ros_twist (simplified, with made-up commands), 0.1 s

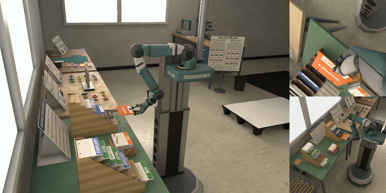R -41 -371 970, -15 -99 -5, -10 7 -99, 0, tips 15 40 124, 20 53 124, 5 53 125. Base. Camera 1514 -825 1750, -87 31 -38, 33 94 2

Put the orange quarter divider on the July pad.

twist: {linear: {x: 0.000, y: 0.000, z: 0.000}, angular: {x: 0.00, y: 0.00, z: 0.00}}
gripper: {position: 0.000}
thumb: {thumb_x: 0.000, thumb_y: 0.000, thumb_z: 0.000}
index: {index_x: 0.000, index_y: 0.000, index_z: 0.000}
middle: {middle_x: 0.000, middle_y: 0.000, middle_z: 0.000}
cmd_vel: {linear: {x: 0.253, y: 0.000}, angular: {z: 0.00}}
